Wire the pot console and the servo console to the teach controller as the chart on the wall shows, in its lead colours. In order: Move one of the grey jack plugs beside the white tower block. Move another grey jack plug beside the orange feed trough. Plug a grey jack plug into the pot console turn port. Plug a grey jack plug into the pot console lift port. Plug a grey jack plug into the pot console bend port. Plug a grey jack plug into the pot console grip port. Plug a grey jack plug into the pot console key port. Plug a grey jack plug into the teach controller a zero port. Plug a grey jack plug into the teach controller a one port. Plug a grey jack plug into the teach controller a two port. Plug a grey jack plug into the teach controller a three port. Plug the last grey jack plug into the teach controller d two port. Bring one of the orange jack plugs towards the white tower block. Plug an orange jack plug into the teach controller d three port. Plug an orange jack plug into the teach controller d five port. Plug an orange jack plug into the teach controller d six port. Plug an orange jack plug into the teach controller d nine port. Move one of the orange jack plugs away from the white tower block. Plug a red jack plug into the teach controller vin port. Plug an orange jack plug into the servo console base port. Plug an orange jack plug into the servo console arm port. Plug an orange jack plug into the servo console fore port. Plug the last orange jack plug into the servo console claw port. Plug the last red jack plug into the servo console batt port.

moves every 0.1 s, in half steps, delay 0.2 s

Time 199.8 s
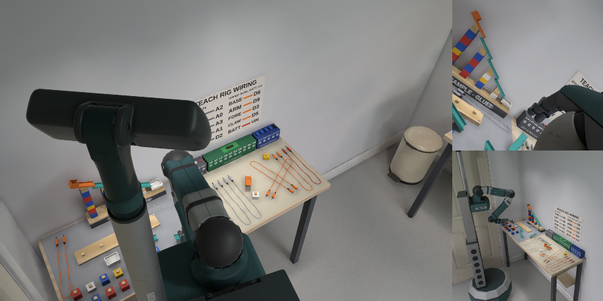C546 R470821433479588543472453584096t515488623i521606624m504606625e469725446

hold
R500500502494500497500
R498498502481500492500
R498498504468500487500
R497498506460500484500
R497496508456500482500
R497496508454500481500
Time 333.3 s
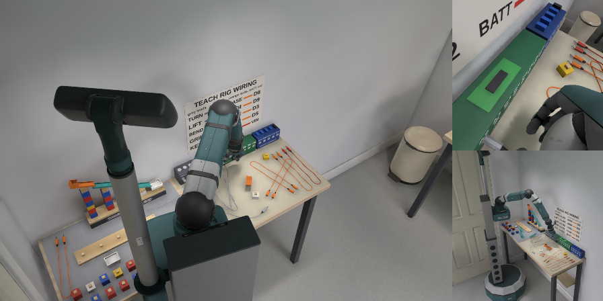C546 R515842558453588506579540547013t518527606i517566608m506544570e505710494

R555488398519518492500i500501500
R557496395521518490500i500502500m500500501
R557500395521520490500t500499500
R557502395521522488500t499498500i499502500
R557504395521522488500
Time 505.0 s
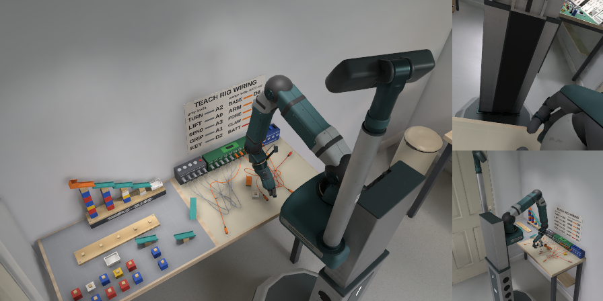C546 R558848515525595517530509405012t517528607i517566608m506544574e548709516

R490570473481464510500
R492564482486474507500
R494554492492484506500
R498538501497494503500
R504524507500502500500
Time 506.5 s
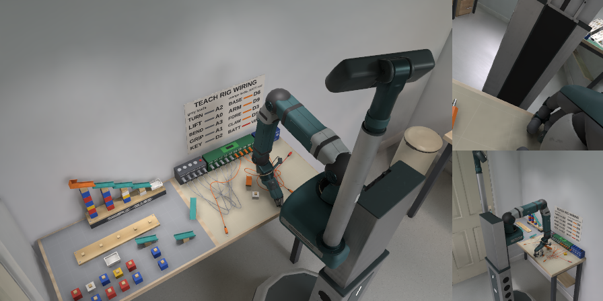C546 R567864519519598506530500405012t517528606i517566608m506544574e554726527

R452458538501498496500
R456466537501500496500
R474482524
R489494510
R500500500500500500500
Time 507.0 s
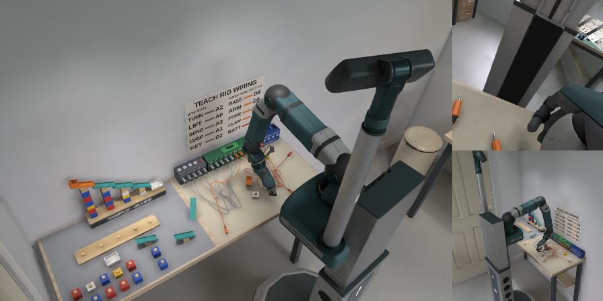C546 R557854527523597507531500405016t517525606i517568608m506544574e551721524

hold
R502504500500502498500
R515524506501512494500
R531548509502522490500t500501500
R531558509502520490500
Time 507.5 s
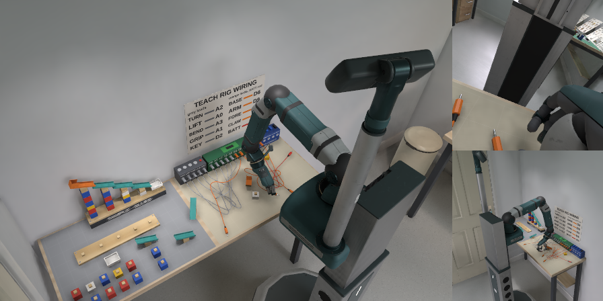C546 R558856528525597507527500404016t517525606i517568608m506544574e552724525

R519552507501514494500
R508534502
R502516499t500505500i500495500
R500504500502500500500
R498504500i500495500
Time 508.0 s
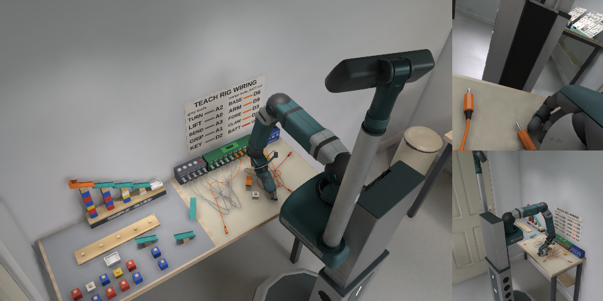C546 R563867529530595505517500401014t517527606i517568608m506544574e555734529

R496504499i501495500
R494504499500498500500i501495500
Rt499502500i500495500
Rt499502500i500495500
Rt499503500i500496500
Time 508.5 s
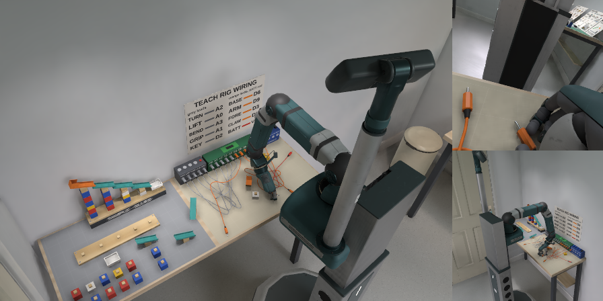C546 R563867529530595506517500401005t518531606i518560607m506544574e554734528

Rt499501499i500498499
Rt500507497i501494497m500500498
Rt501512494i502488493m501500497
R498500500t502514494i503487493
R498498500t502514494i503487493m500500497
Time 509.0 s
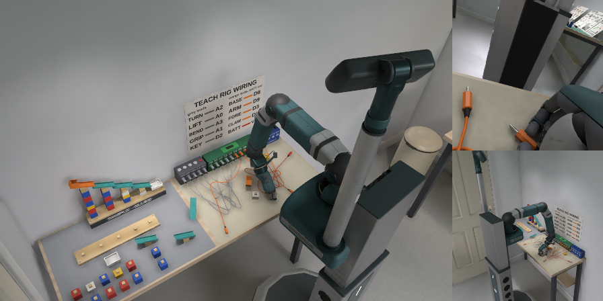C546 R563867529530595505517500401000t518535604i519556606m506544572e554735528

Rt502512495i502488494m500500497
R500498500t502508497i502492496m500500497
R500498500t501504498i501494497m500500497
Rm500500497
Rm500500497
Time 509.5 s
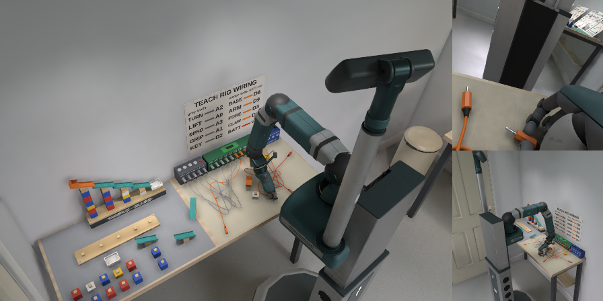C546 R562867529530595506517500402000t517536605i520556607m507544567e554734528

Rm500500497
hold
hold
R500496500t502505498m500501499
R500490500
R500466502502504499500
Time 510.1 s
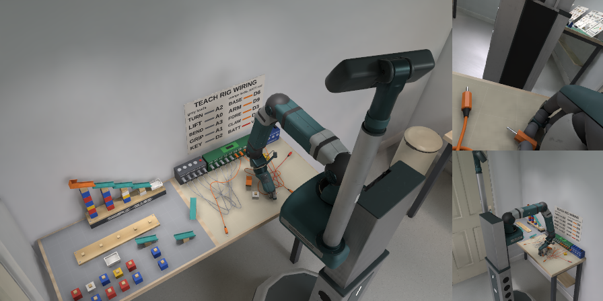C546 R562867529530595506517500402000t517535605i519556607m507544563e554734528

R499444506508510494500
R497430514515522489500
R495428521523534483500t501507497i501493497
R494436525526542479500t501509496i501492496
R492448525526544479500t502511495i502490494
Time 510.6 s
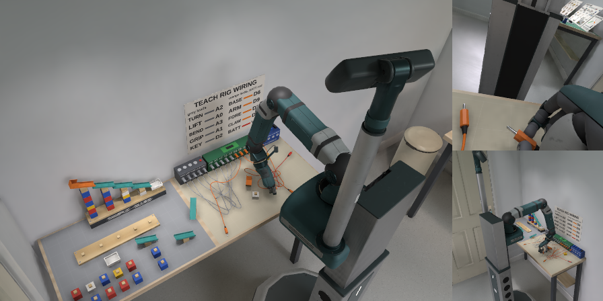C546 R562854531536593510506508401000t518535605i519556607m506545563e555720527

R490464522525544481500t502512494i502489493
R491476520527546482500t503513493i503488492
R491488520527548482500t502512494
R491494520525548483500t502508496i499492495m500501499
R491498520524546485500t502506498i501494497
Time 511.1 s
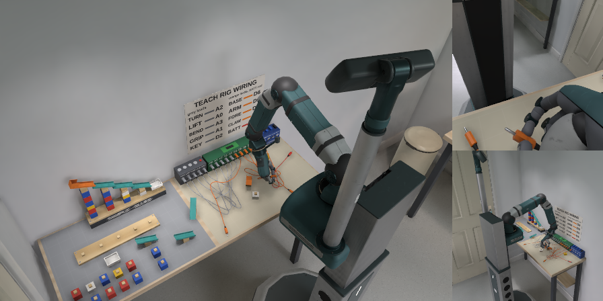C546 R561843538559580511467536413000t518536605i519556607m507545563e557713525

R493498521524548487500t502505498i501495497
R493498519524548487500
R493498519521550489500m500499501
R493498521521550489500
R495498521521550491500
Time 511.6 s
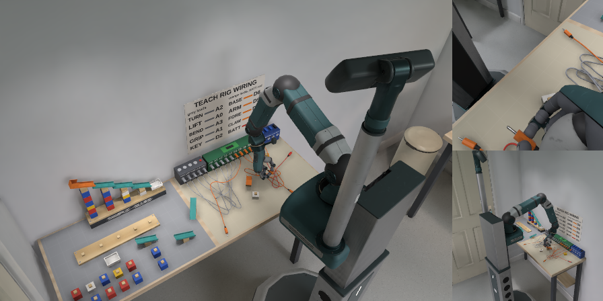C546 R559842542570571500443556440001t519535606i519556607m506546562e559712526

R495498519519550490500
R495498519518550492500
R495498521518550492500
R497496522518552492500
R497496520518552494500
